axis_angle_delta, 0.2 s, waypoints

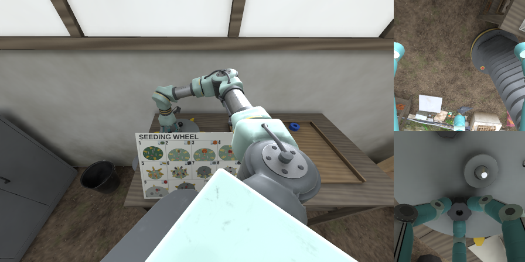R 528 -361 889, 0 0 -100, -90 44 0, 25, tips 0 -20 147, 18 10 147, -18 10 146. L 496 189 1209, 0 0 -100, 0 -100 0, 142, tips 0 82 147, 71 -41 147, -71 -41 147. Base. Head -50 46. Camera 78 -63 1445, 44 -53 -72, -77 -64 0

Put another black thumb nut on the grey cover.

right position: 0.0 0.1 0.0; rotation: 0.00 0.00 -1.00 41.0; gripper: 1.0; thumb: 0.0 0.9 -0.4; index: -1.2 -0.5 -0.5; middle: 0.9 -0.7 -0.5
left position: 0.0 0.0 0.0
base: 0.0 0.0 0.0
